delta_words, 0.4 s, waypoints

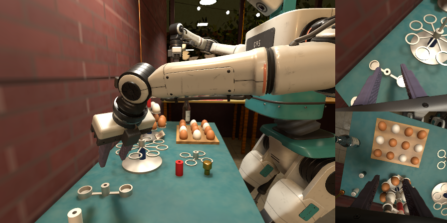R 47 31 978, 0 100 0, 0 0 -100, 56. L -151 222 439, -39 80 46, 76 0 65, 47. Base. Camera 339, 0 21 98, 100 1 0

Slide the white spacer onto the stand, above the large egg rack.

R right 0 open 1 L left 52 down 36 near 108 tipaway 2 ccw 21 tipleft 2 B500500500
